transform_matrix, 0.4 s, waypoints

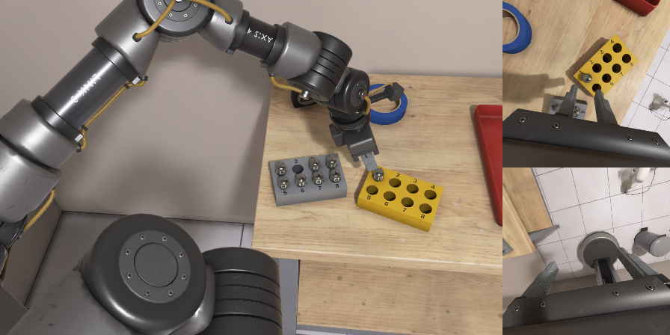R 449 89 328, 0 0 -100, 0 -100 0, 110. L 609 584 109, 33 8 -94, 23 -97 0, 32. Camera 499 -39 882, -12 60 -79, 99 11 -6
right matrix: 1.000 -0.001 -0.002 0.449 -0.001 -1.000 0.000 0.089 -0.002 0.000 -1.000 0.328; gripper: 0.110
left matrix: 0.915 0.228 0.332 0.609 0.215 -0.974 0.077 0.584 0.341 0.001 -0.940 0.109; gripper: 0.032

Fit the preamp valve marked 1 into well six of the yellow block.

right matrix: 1.000 -0.001 0.000 0.448 -0.001 -1.000 0.000 0.090 0.000 0.000 -1.000 0.329
left matrix: 0.916 0.228 0.330 0.497 0.215 -0.974 0.075 0.567 0.339 0.002 -0.941 0.108
